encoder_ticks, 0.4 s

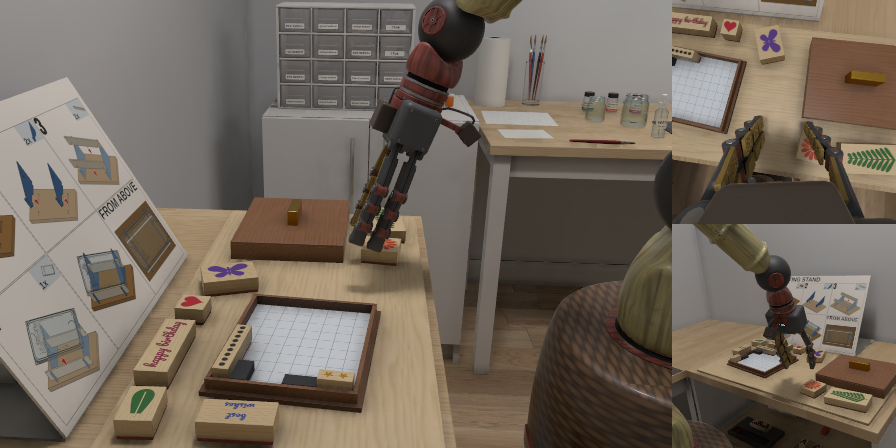R joints 20 -17 25 128 25 28 -52, 436 -84 882, 36 9 -93, 21 -98 -1, 64. Torso joints 47. Camera 388 786 1216, 9 -93 -36, -99 -11 1
2272,1851,2334,3503,2335,2370,1451,64,47

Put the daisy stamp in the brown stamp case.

2333,1849,2324,3536,2263,2321,1615,64,47
